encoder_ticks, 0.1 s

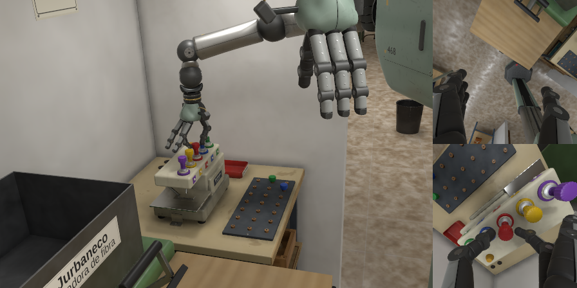R joints 73 56 -84 56 -77 -3 60, 561 -536 235, 1 1 -100, 88 47 2, 33, tips 0 -26 145, 23 99 132, 0 25 146, -23 98 133. L joints -17 140 38 113 -78 47 -128, 442 300 624, 0 0 -100, 0 -100 0, 126, tips 0 76 145, 23 -74 147, 0 -74 147, -23 -74 147. Torso joints 924. Base. Camera 679 895 803, -12 -92 -37, -99 16 -7
2877,2690,1096,2684,1169,2019,2735,33,0,-26,145,23,99,132,0,25,146,-23,98,133,1853,3636,2486,3329,1157,2582,597,126,0,76,145,23,-74,147,0,-74,147,-23,-74,147,924,0,0,2048

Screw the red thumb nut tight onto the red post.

2913,2690,1026,2690,1190,2057,2451,33,0,-26,145,23,102,129,0,25,146,-23,102,130,1853,3636,2486,3329,1157,2582,597,126,0,76,145,23,-74,147,0,-74,147,-23,-74,147,924,0,0,2048
